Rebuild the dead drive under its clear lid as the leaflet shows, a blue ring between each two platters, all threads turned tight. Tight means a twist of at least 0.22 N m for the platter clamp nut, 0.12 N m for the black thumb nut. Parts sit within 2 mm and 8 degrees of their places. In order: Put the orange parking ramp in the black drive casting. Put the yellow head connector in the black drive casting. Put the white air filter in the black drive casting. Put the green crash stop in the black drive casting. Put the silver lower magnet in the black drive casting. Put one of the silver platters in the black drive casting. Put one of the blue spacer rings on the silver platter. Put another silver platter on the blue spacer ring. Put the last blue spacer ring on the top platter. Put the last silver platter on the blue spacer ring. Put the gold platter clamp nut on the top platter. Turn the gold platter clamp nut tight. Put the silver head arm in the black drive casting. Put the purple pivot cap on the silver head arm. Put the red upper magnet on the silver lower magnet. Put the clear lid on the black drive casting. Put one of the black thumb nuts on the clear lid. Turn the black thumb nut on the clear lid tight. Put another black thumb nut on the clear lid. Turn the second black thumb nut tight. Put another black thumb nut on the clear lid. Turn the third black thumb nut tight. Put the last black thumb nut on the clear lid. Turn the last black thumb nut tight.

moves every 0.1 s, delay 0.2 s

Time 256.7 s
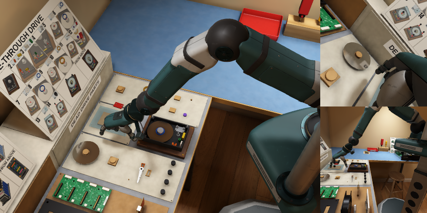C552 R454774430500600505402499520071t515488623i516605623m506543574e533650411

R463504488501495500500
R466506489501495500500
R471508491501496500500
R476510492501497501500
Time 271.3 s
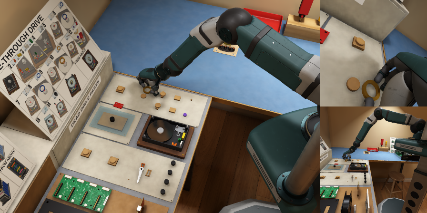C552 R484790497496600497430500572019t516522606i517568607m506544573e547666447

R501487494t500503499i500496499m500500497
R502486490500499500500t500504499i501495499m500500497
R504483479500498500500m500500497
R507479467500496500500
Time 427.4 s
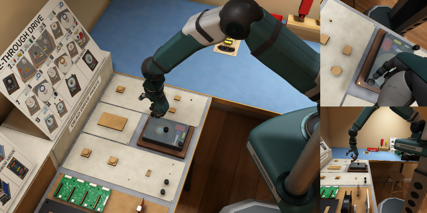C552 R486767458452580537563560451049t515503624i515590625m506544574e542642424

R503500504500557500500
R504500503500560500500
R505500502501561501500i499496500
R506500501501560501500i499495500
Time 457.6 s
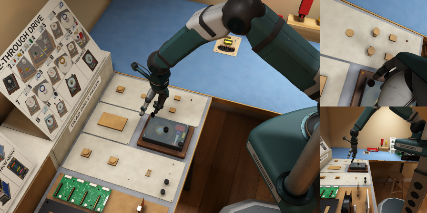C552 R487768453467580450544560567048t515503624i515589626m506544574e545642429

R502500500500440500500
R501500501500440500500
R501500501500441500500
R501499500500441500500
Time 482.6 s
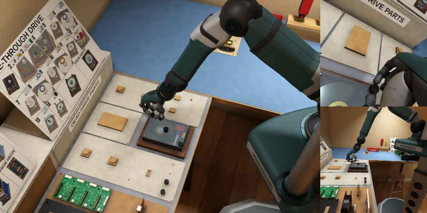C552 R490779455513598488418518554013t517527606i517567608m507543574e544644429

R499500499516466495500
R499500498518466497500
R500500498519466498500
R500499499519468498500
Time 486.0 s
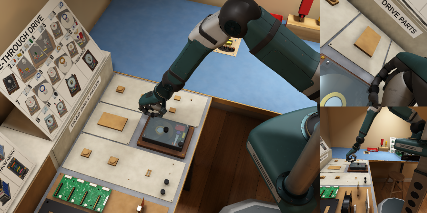C552 R489779455516598490415519550002t513534607i519557607m507545563e544644429

R502500500496511503500
R502500501496511503500
R502500501496511503500
R502500501496512503500
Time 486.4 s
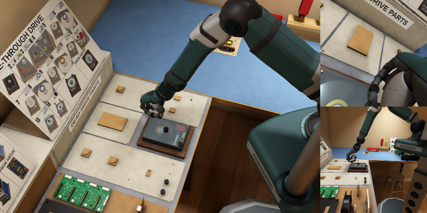C552 R489779455509598482423519562003t515534607i519557607m507545563e544644429

R502500501495512503500
R502500500496512504500
R502500500496511504500
R502500500496511504500
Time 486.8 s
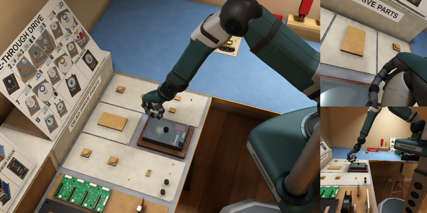C552 R489779455501597475433519572002t513534606i518558607m507545563e544644429

R502501501496512504500t509519487
R502501500496512505500
R502501500496512505500
R502501500496512506500
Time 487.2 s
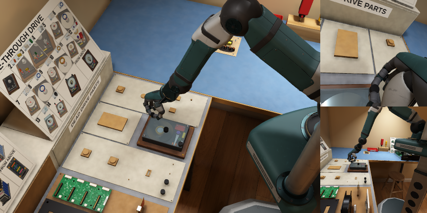C552 R489779454490595471444519581002t513534606i518558607m507545563e544644430

R502501500496512506500
R502501500496512506500
R502501500496511506500
R502501500498507504500
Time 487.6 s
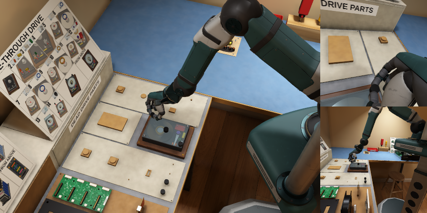C552 R488779454476592468456519588002t513535606i518558607m507545563e545644430

R501501500499503502500t510519487i504483491
hold
hold
Rt505515490i503487493
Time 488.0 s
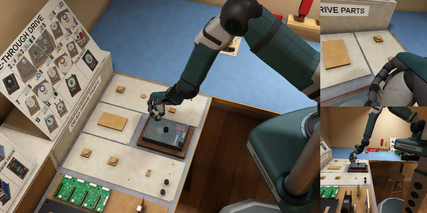C552 R488779454470590469461518590003t518534606i518558607m507545563e544645430

Rt501506497i501495498
Rt499499500i500501500
Rt500497500i500502500
Rt500495500i499504500
R500500500t500491500i499509500m500499505
Rt500494500i499509500m500498507
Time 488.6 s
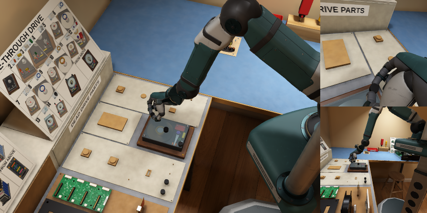C552 R489779454471590468461519590008t517531607i518561608m507545563e544645430

Rt500498500i499505500m500498507
R500498500i500501500m500500506
R500492500i500498500
R500486500m499500503
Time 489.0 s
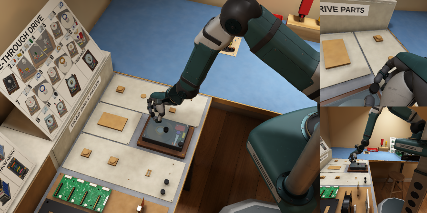C552 R489779454471590468461519590016t517526607i517569608m507543571e545644430

R500485499i500499500
R501489497500499500500
R503493489502495499500
R504496480504490498500
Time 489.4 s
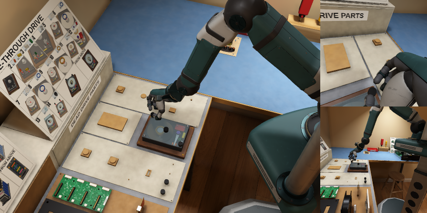C552 R489773454471590468460519590014t517526607i517567608m506543574e546640429

R505499472505486498500
R506502467506484498500
R506504465506483498500
R506505464506483498500
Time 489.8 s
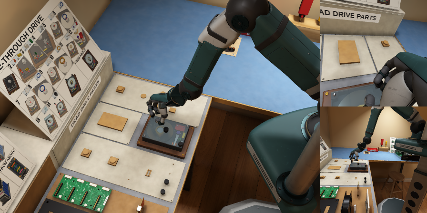C552 R491773444479593470446514583014t517526607i517567608m506543574e546638424

R506505464506483498500
R505505464507483498500
R506505465507483498500
R506505465506483498500
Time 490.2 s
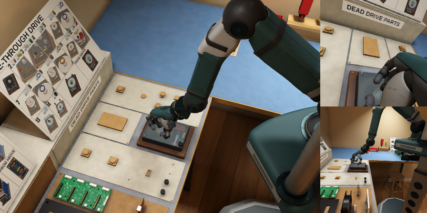C552 R494775430488596476428508568014t517526607i517567608m506543574e543637418

R506504465506483499500
R506504465507483499500
R506505466507483499500
R506505466506483499500
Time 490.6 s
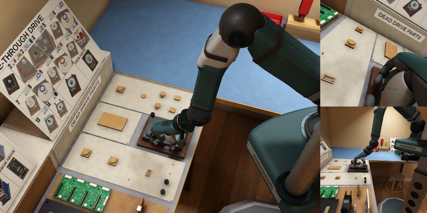C552 R497777417495598483413504549014t517526607i517567608m506543574e540638411

R506505466506483499500
R506505466506482500500
R506506467507482500500
R506508468506483500500
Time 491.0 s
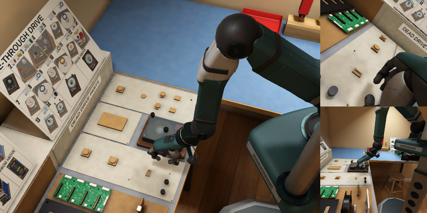C552 R500779404499600492404501527014t517526607i517567608m506543574e538639403

R505510473505486500500
R504511480503490500500
R502507489
hold
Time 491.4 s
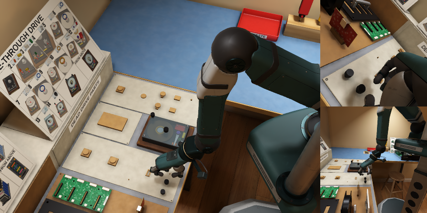C552 R502783394500600500400500507014t517526607i517567608m506543574e535642396

R500500499
hold
R500501500
R498505500
R496509500
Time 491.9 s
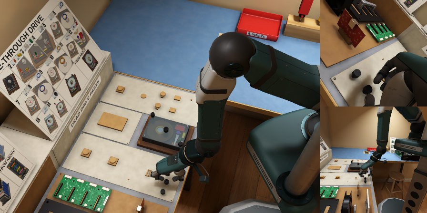C552 R502784393500600500400500506014t517526607i517567608m506543574e534643395

R496512500
R498513500
R500509500
hold
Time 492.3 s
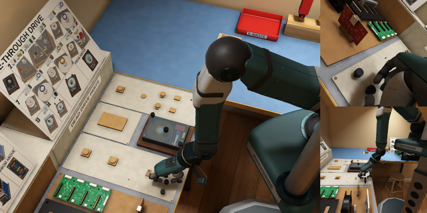C552 R501788393500600500400500506014t517526607i517567608m506543574e532647395

hold
hold
Rt501505500i501495500
hold
Ri500495500
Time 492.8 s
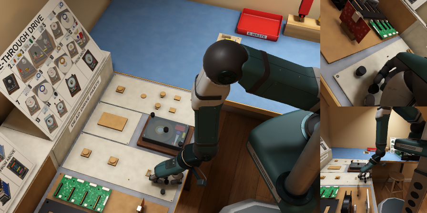C552 R501789393500600500400500506013t517527607i517567608m506543574e532648395

Ri500495500
Rt500501500i501495500
Rt500502500i501495500
Rt500503500i500499500
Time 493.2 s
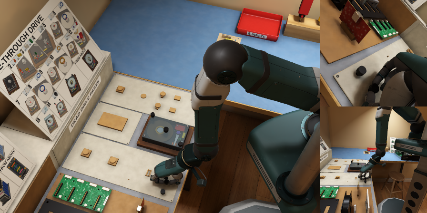C552 R501789393500600500400500506006t518531607i518561608m506543574e532648395

Rt500500499i500498499
Rt500502498i500496498m500500499
Rt500505497i501493496m501500497
R500496501i501493496
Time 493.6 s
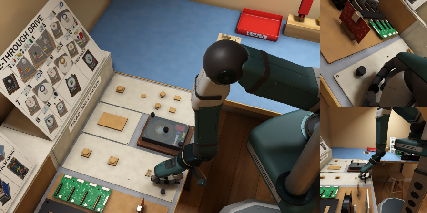C552 R501789393500600500400500506005t518532606i518560608m506543574e532648395

R500490502t501507497i502492496m500500497
R499487504m500500497
R496488508500502500500i501493497m500500497
R492489517500504500500m500500497
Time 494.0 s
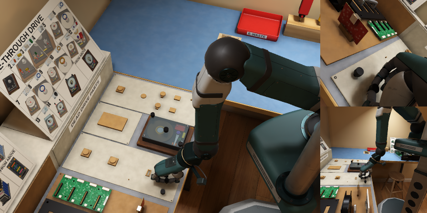C552 R501786394500600500400500506003t518533606i519558607m506543570e533645395

R486486529500507500500m500500497
R481483541500509500500
R478482550500511500500m500500497
R476483556500512500500
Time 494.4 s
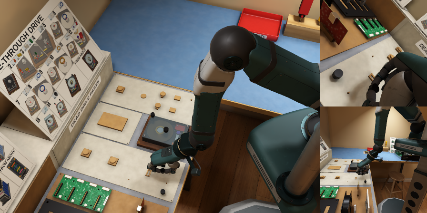C552 R495781404500600500401500515002t518534606i518559608m507543566e536641402

R475485557500511500500
R478489553501510500500m500501499
R482494545501508501500
R488500532501505501500
